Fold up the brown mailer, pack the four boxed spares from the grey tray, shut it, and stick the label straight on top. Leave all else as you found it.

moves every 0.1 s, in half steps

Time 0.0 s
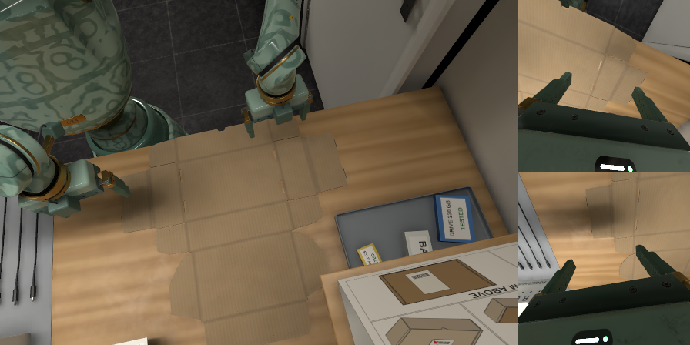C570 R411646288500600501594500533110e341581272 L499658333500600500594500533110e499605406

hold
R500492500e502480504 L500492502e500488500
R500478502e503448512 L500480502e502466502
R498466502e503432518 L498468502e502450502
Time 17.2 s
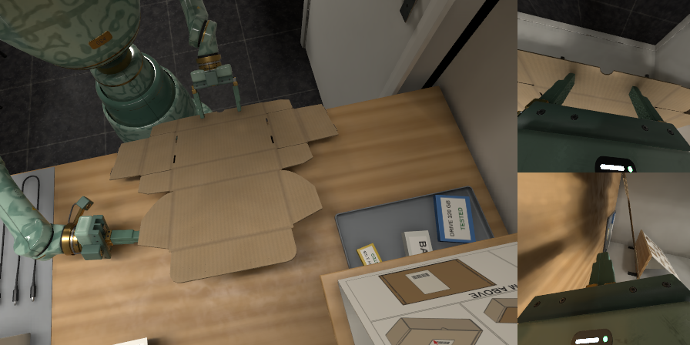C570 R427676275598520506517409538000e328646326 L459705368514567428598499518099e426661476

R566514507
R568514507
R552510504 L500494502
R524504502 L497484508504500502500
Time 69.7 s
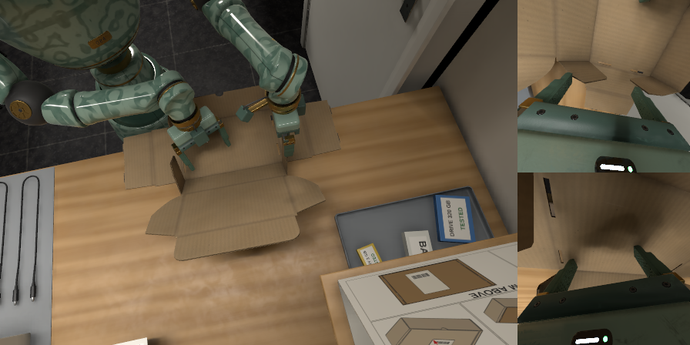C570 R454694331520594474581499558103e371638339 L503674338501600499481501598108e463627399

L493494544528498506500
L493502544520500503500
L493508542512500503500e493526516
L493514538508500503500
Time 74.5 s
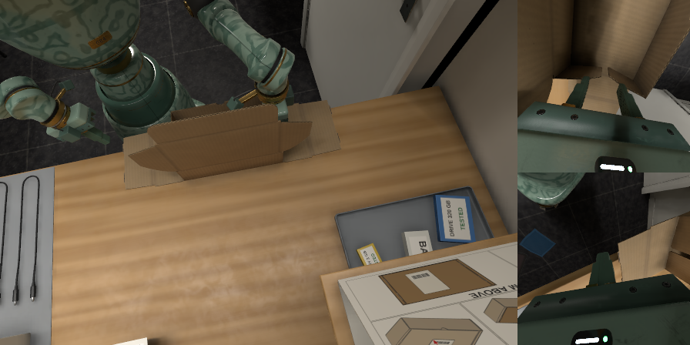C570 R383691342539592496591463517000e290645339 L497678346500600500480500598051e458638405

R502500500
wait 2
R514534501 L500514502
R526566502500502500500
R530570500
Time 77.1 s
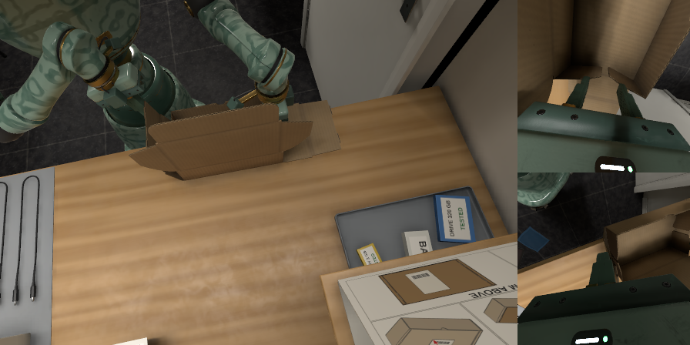C570 R420667349530595493594471517000e343651335 L497678346500600500480500598051e458638405

hold
hold
R518498499495500512510e536474477
R535494495490502521531e569444457
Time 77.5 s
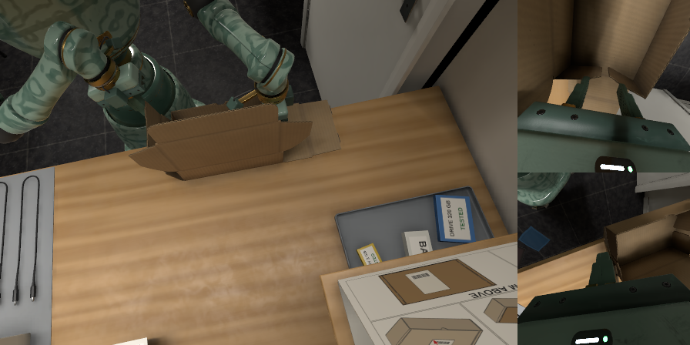C570 R421667349527596492595474518009e347649333 L497678346500600500480500598051e458638405

R546498477487504517500e565440459
R549506462487502509537e546462481
R548518451490502505500
R544524453492502503500
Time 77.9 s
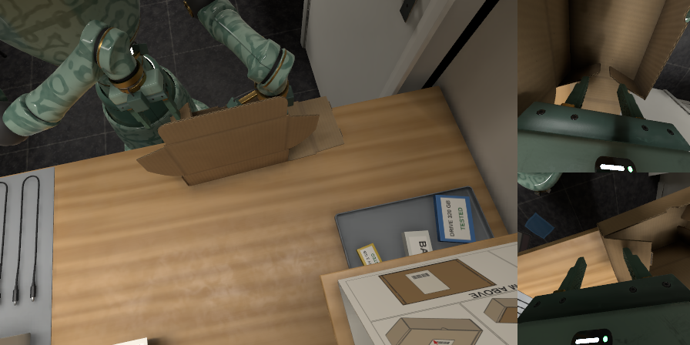C570 R431668342518597483597485517067e358640329 L497678346500600500480500598052e458638405

R526518472494500502500
hold
hold
hold
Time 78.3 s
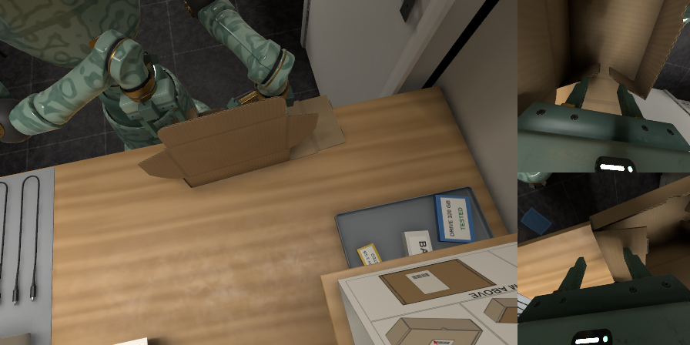C570 R435670338517597480597487518068e360640330 L497678346500600500480500598052e458638405

R502504498500500498507 L500512504502500500507
R509514491498496494500 L500512502500500500500
R515524483497490488512
R520528479495488486500
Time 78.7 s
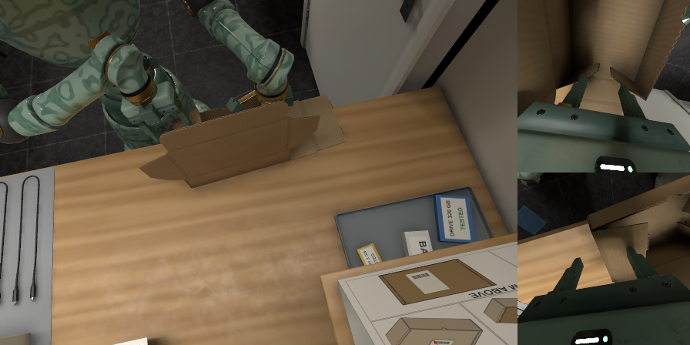C570 R436673337523595480596482522079e357641330 L497678345500600499480501598057e458638405

R521524482495490488473
R527518486490496495500
R531512492488500501500
R520506498492502501500
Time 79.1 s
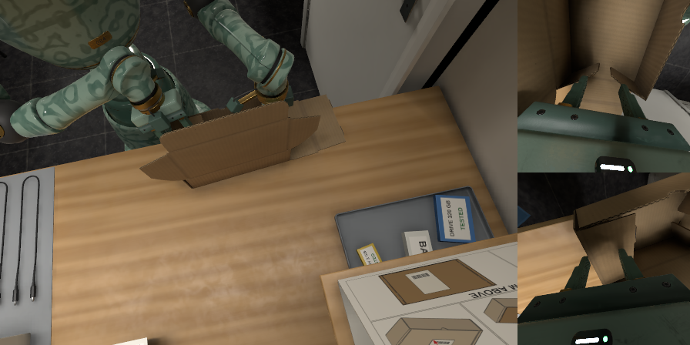C570 R442676334528593476594479527052e358641331 L497678345500600499480501598057e458638405

hold
hold
hold
hold
R502514494487500507500
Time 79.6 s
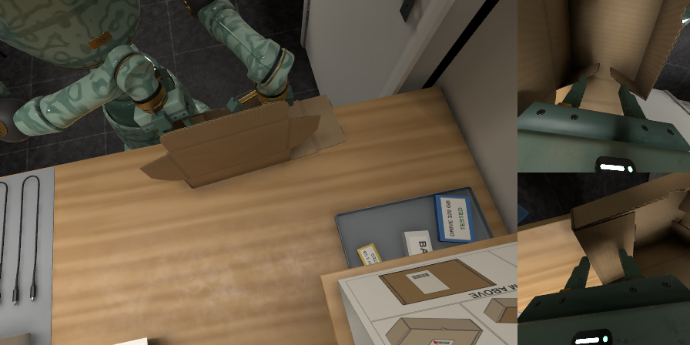C570 R442676334528592474594479527053e359641331 L497678345500600499480501598058e458638405

R503528488477500514497
R501532488475502516500
R499532492477502514494 L502514504502498500500
R496534494481500511500
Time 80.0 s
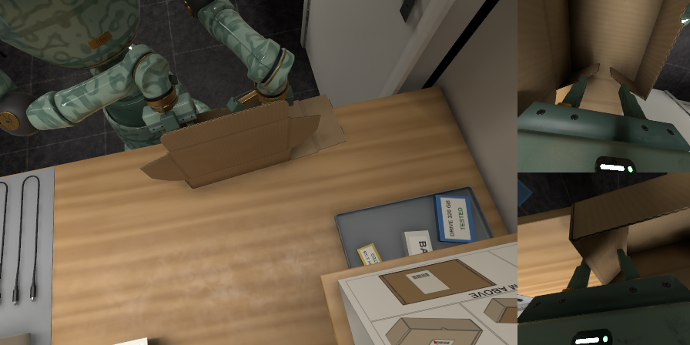C570 R442683332518589458596494528046e363641335 L497678346500600499479501598058e458638405

R494534496487500507493
R494526496494500506495
R492518493498500504495
R490510493498500502500
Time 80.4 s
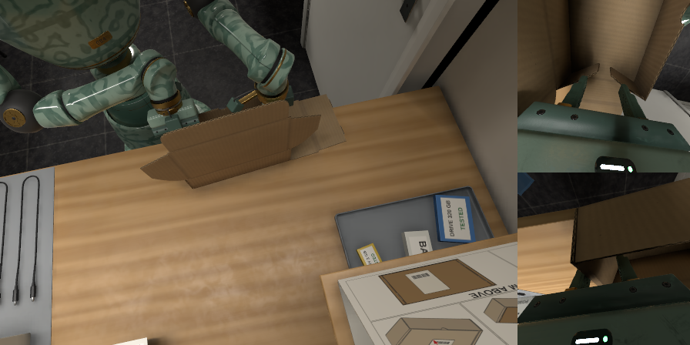C570 R441688331515587453596500529035e364642337 L497678346500600499479501598058e458638405

R490502493498500502489
R490500493
R492500495
R492500495500502500487
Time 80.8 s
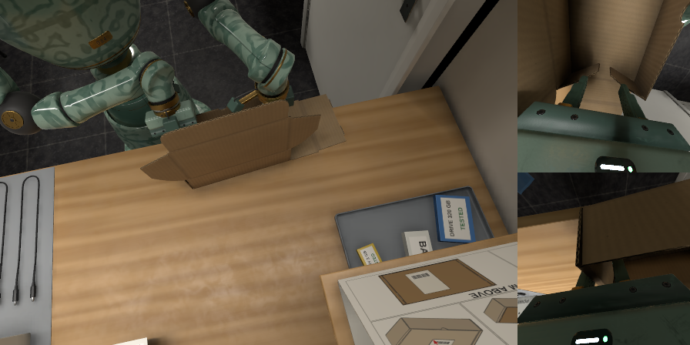C570 R440688330515586452596500529027e362643336 L497678346500600499479501598057e458638405

hold
R494502496500500504500 L500514504502500500505
R496508496
R496514498
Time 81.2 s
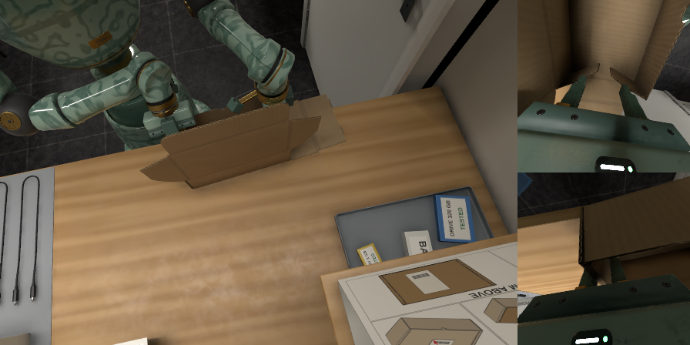C570 R439688330516586452596498529020e361643335 L497678345500600499479501598061e458638405

R496522496500500506492
R494528496500500506490
R494528496
hold
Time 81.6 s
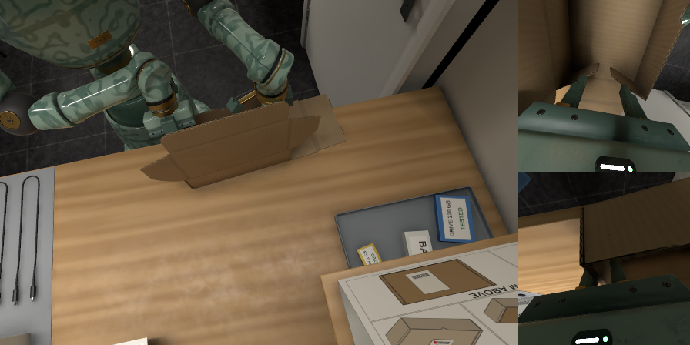C570 R439688330517586452596498529020e361643336 L497678345500600499479501598061e458638405

hold
R498522498502502506506
R502516498502502506514
R508508501
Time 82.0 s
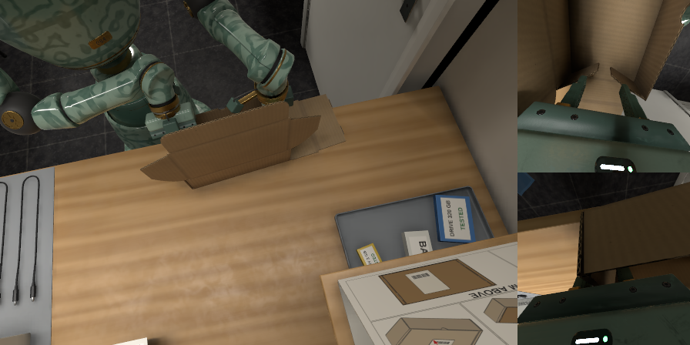C570 R439690330515586452596499528034e362644336 L497678345500600499479501598060e458638405

R512488501e514488499
R508490503
R504496500500500500492
R498498500
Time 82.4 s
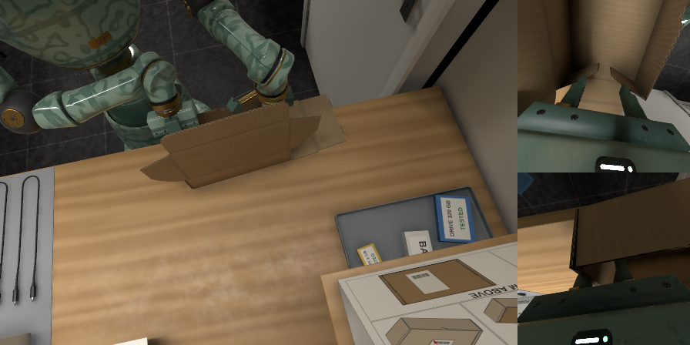C570 R440688330514586452596500528033e363642336 L497678345500600499479501598061e458638405

R496498500500500502490
R496500500500500502490
R496500500500500500490
R494500498
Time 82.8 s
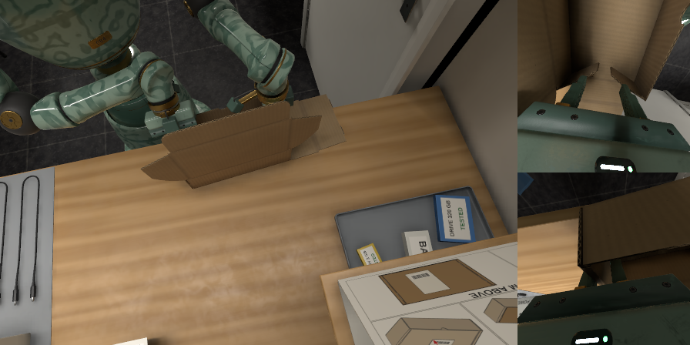C570 R439688330516586452596498528021e362642336 L497678345500600499479501598061e458638405

R492500497
R494502498500500504500
hold
R496508498500500504494
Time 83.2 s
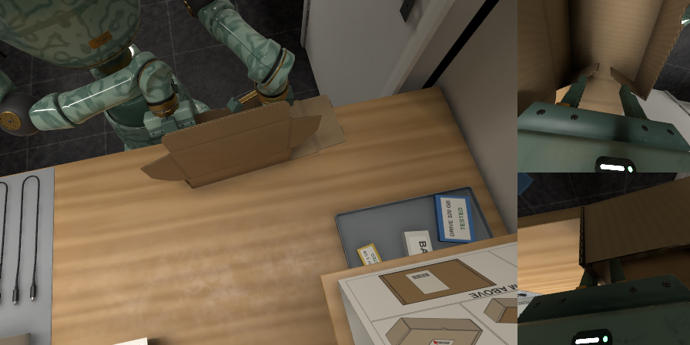C570 R439688330516586452596498528018e361643335 L497678345500600499479501598061e458638405

R496514498
R496518498
R494524498500500506490
R494526498
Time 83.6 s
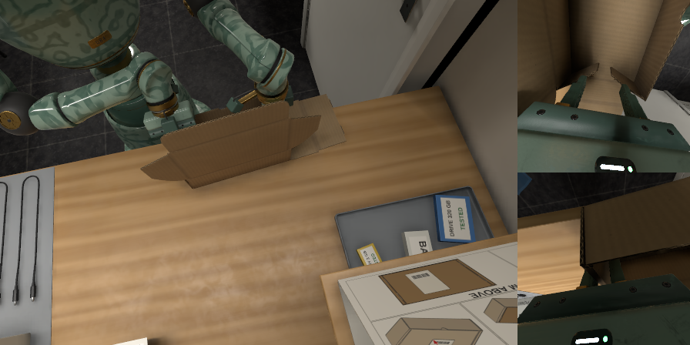C570 R439688330516586452596498529018e361643336 L497678345500600499479501598061e458638405

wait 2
R498514498
R500502498502500504500
R500500498504500498500
R500498498505500492500
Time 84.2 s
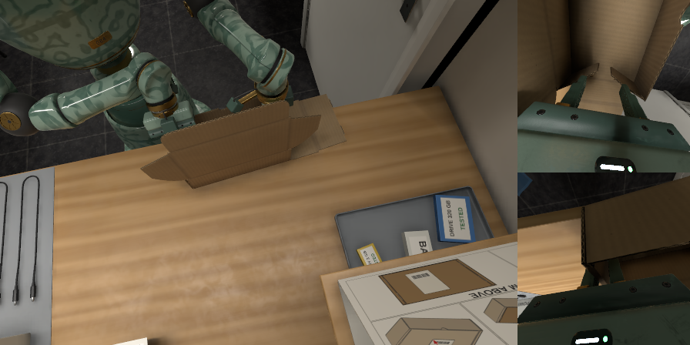C570 R439688330517587453596496528015e361643335 L497678345500600499479501598061e458638405

R500498500503500492492
R502500500500500498493 L502514504
R502500500497500508494
R500500500495500514494
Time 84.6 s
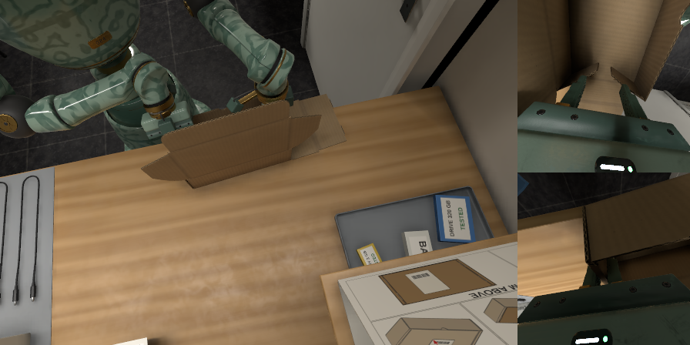C570 R439688330518587453596495528011e360643335 L497678345500600499479501598061e458638405

R500500500497498510494
R502500500500498504495e508494497
R502500500500500502495
R502500500500500502495
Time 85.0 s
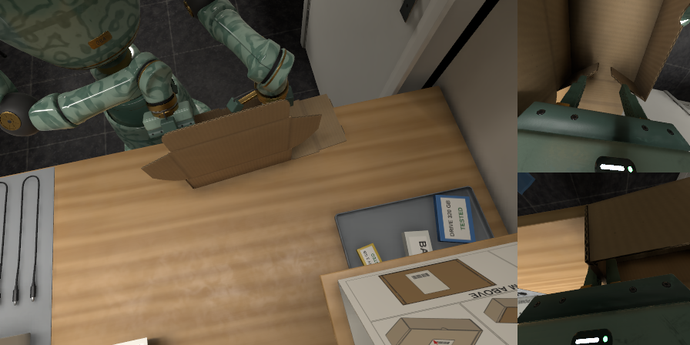C570 R439688330514587452596500529009e362643335 L497678345500600499479501598061e458638405

hold
R502500500500500500508
R502504500
R502508500
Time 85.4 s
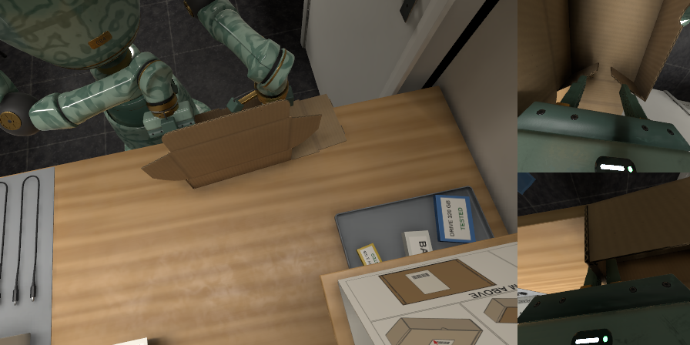C570 R439688330514587452596500528009e362643335 L497678345500600499479501598061e458638405

R500510500
R500514500
R500516500
R500516498
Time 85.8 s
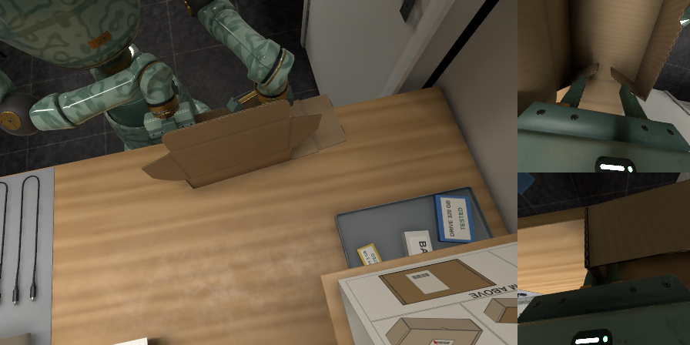C570 R439689330515587452596500528010e362643336 L497678345500600499479501598061e458638405

R500518498
R500516498
hold
R500510500
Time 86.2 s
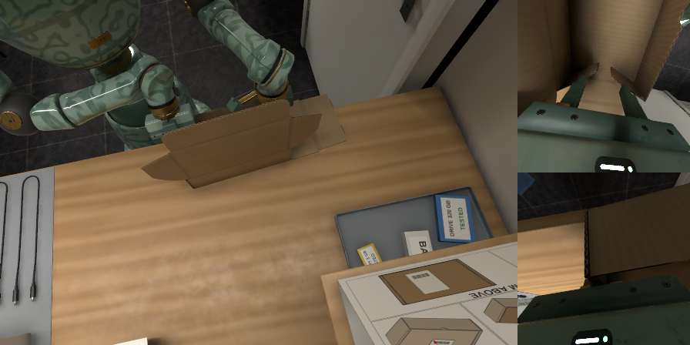C570 R439691330515587452596500528010e361643336 L497678345500600499479501598061e458638405

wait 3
R500510498
R500512498
R500514498
R500516498
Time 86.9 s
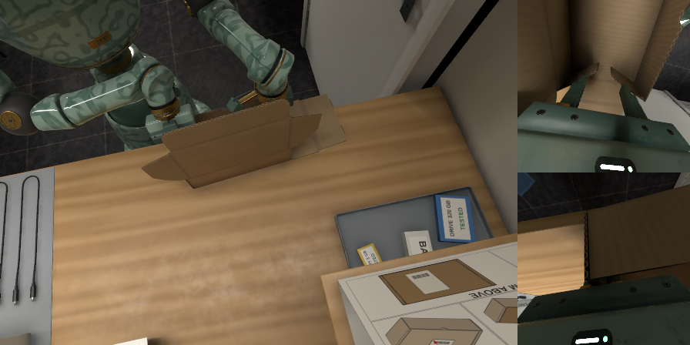C570 R439691330514587453596499528010e361643336 L497678345500600499479501598061e458638405

hold
R500514498
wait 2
R500514498498500500516
hold
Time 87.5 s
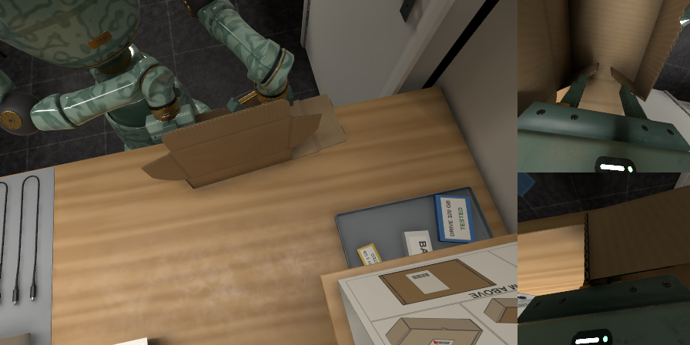C570 R439692330514587453596499528024e362643336 L497678345500600499479501598061e458638405

hold
hold
R502500498496500500515
R510478503498500500500
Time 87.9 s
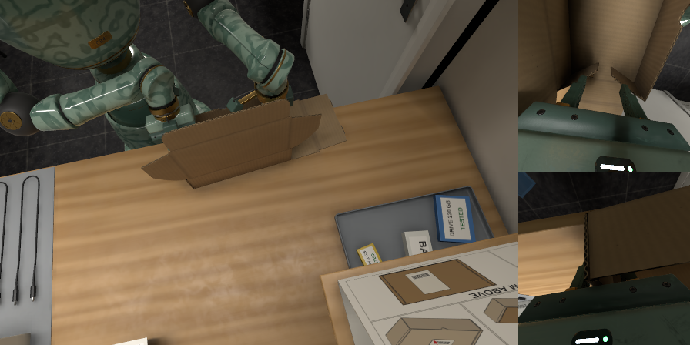C570 R439692330515587454596499528040e361643336 L497678345500600499479501598061e458638405

R516456507504500496512e510490495
R517446509513498493500
R514452507521498490506
R510460507527498486500
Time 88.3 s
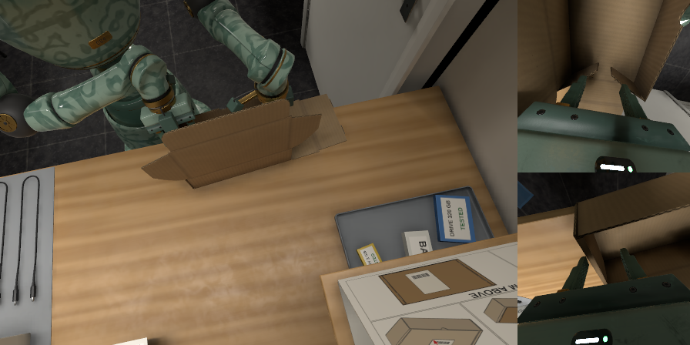C570 R442680332521591465595489529059e362641334 L497678345500600499479501598061e458638405

R506472504523498488500
R504488500511500493500
R502498500
hold
hold
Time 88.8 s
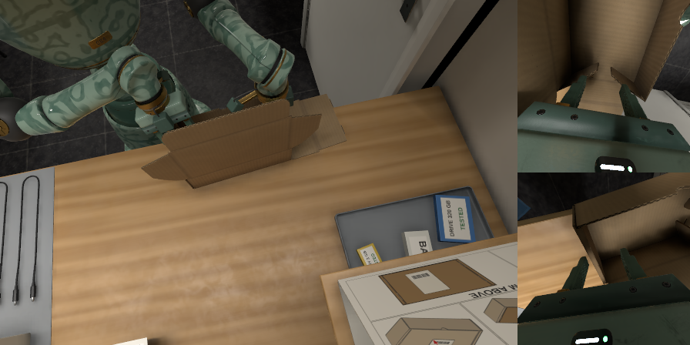C570 R442677332526592472594482528058e359641332 L497678345500600499479501598061e458638405

R506476500500496504500 L502492504
R514456501498490506500 L504470506500500498500
R526466504495480512500 L505460512498506496497
R532488504493474516503 L504466522501512492490e495510510
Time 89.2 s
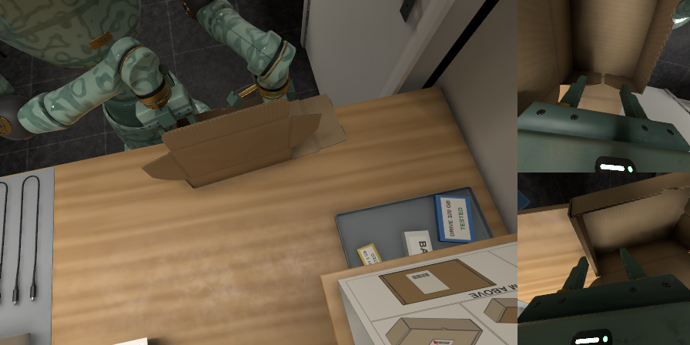C570 R445671332523593472592488536059e364638331 L498673347501600499481501598059e456638404

R536500503493470516500 L509480537501520486500
R538510501493470516518 L514490549499526482492
R540530497495474510500 L516496553499530480500
R541552493498478506520 L516496555499532480493
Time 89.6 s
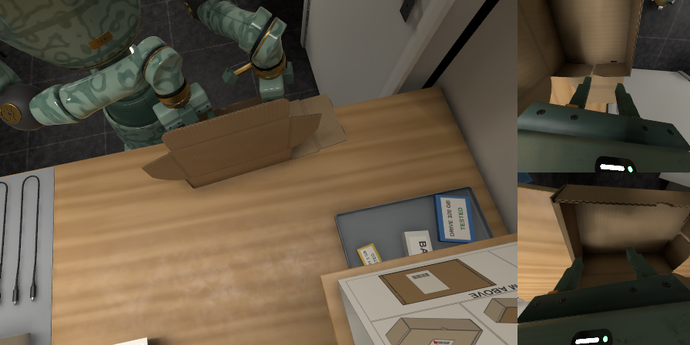C570 R454674333519594472583499556079e373632334 L500670356514599497500503600044e456645413

R541566487500480502500 L516496555499530480500
R539570487502482500505 L516496553499530480492
R527560492502486498500 L516496553499530480500
R514548495500492498500 L516496553499530480493
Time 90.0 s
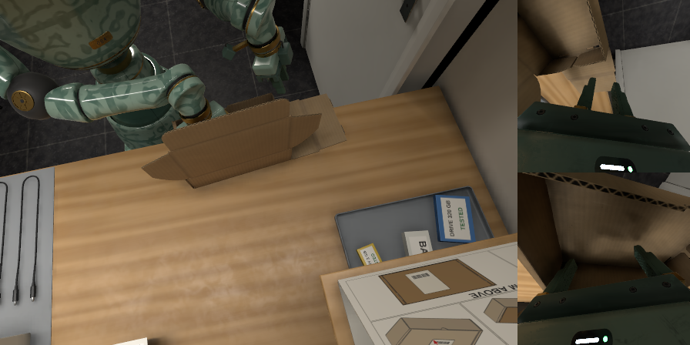C570 R462689330521595476575501566104e379631339 L504669368528595491524502597029e459652429

R504540498 L516498549499530480500
R500534500 L517504545499530482495
R498520500 L517512535499530482500
L520522526499530480495
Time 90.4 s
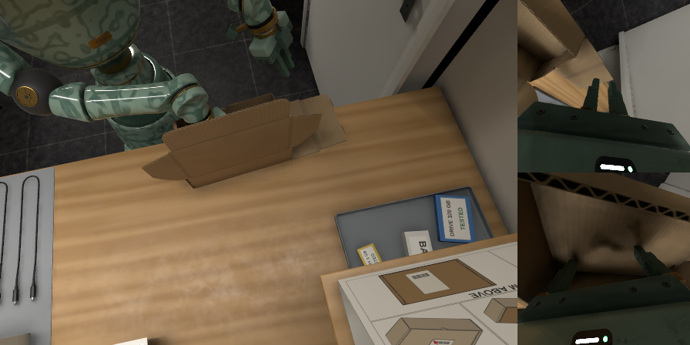C570 R463694330523594476574499567103e379631341 L507669378540590483545497589017e464652448

L523532514499530480500
L524538506498532480497
L524540502498532480500
L522542502498530480500
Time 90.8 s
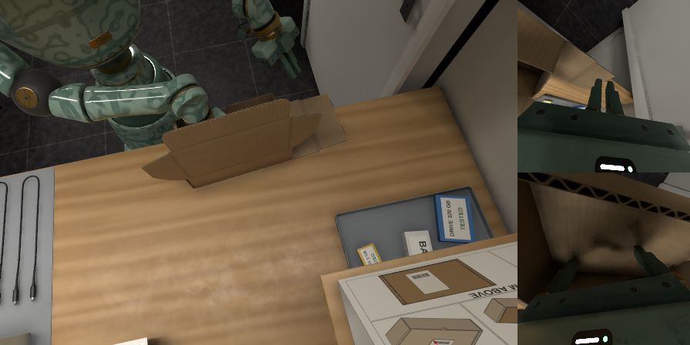C570 R463694330523594476574499567103e379631340 L513677380548583472564489576009e467648463

L522542502498530480500
L522542500498530480491
L522542500497530482500
L520540501497528482500
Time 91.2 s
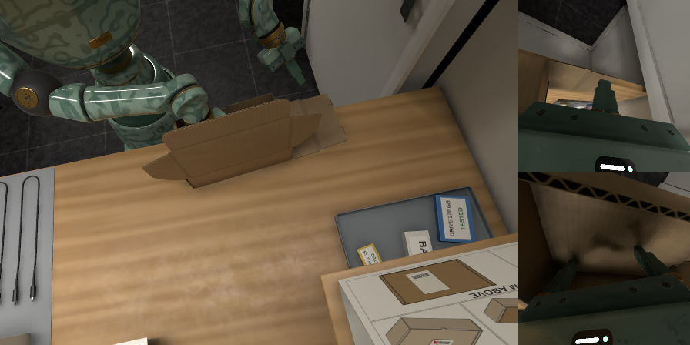C570 R463694330523594476574499567103e379631340 L518686380552575459577479560000e469645472

L514526501499518488500
hold
hold
hold
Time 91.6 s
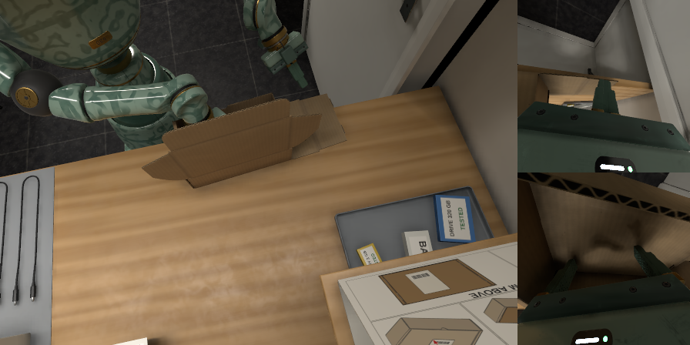C570 R463694330523594476574499567103e379631340 L519689380553572455581475553000e469644474

L513532487
L526560476
L530562468
L530548470500502500500
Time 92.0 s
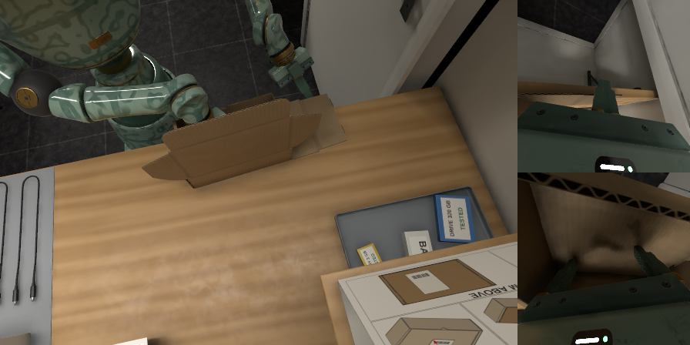C570 R463694330523594476574499567103e379631340 L525700376552572455581475554000e469646467

L526522472502502500500
L518492477506504500500
L513470487510506501500
L511456493514506503500
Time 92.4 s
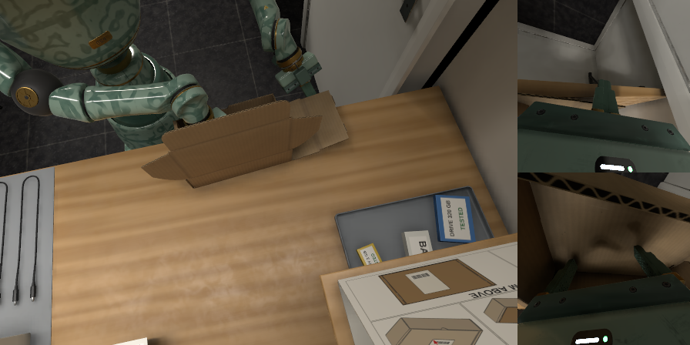C570 R463694330523594476575499566103e379631341 L528698372551575457583472549000e472645461

L510446495517508509500
R496514502 L507440492517510517500
L501440492516508525500
L493444491514508531510
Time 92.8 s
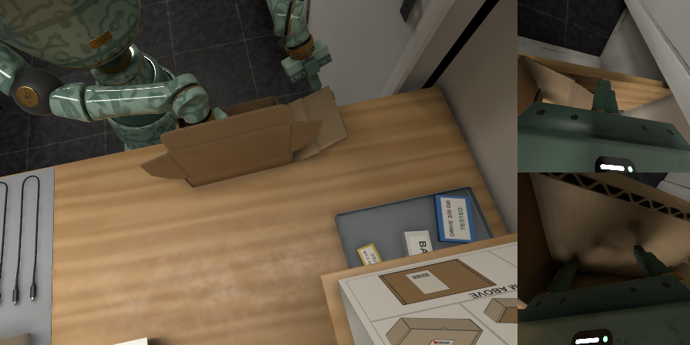C570 R463694330523594476575499566103e379631341 L529687371539584463588477542000e479639458

L489444491512508533507
L483444489510508533507
L467446485508508531500
L451448484508510529511
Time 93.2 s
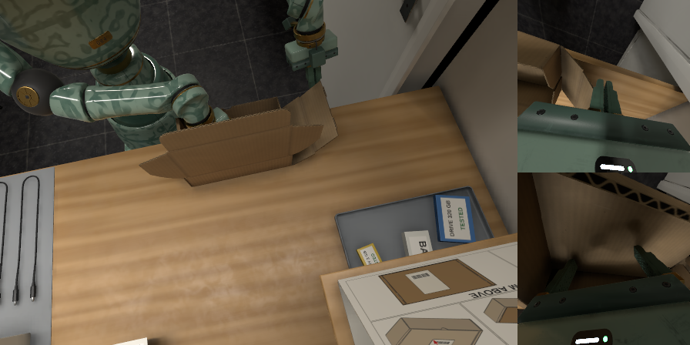C570 R463694330523594475575499566103e379631341 L524676369516593468594496535004e484632452

L441452484508510527500
L439458479506508525524
L436470475506506521500
L436482469507504515514
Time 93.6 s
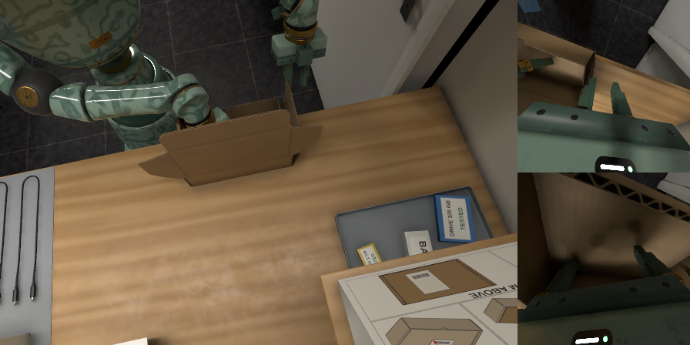C570 R463694330523594475575499566103e379631341 L510667365496596473595512529039e487629447

L447496456
L458504439502500504528
L469518431
L479528436
